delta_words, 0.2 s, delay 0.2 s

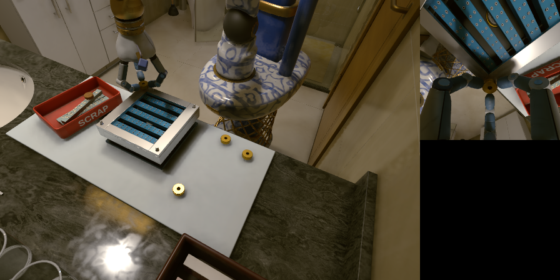R -162 397 516, 0 100 0, -99 0 13, 27, tips 0 -21 133, 19 11 133, -19 11 132. Camera 481, 3 77 64, 100 -4 0

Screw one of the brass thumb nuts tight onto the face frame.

R close 20t500503498i494497499m506497498
